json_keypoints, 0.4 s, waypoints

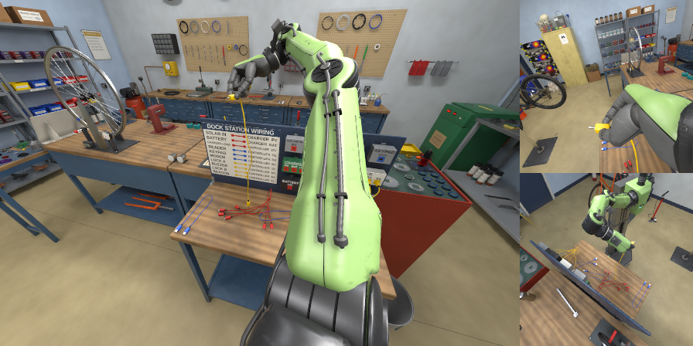R 447 -528 603, 6 70 -71, 100 -8 0, 1, tips 14 36 124, 16 59 125, 7 45 63, -10 44 56. Base. Head -60 36. Camera 94 -76 714, 41 -70 -58, -86 -50 0
{"arm": {"points": [439.6, -612.3, 687.5, 436.4, -527.1, 602.5, 457.2, -528.8, 602.6], "thumb": [13.8, 36.0, 123.6], "index": [15.7, 59.0, 125.1], "middle": [7.0, 44.8, 62.7], "ring": [-10.1, 43.7, 55.8]}, "base": [0.0, 0.0, 0.000], "head": [-1.044, 0.620]}

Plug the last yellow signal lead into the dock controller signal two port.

{"arm": {"points": [439.7, -612.6, 687.6, 436.8, -527.4, 602.6, 456.7, -529.0, 602.7], "thumb": [16.8, 55.7, 116.4], "index": [18.7, 40.5, 117.9], "middle": [6.9, 44.8, 62.8]}}
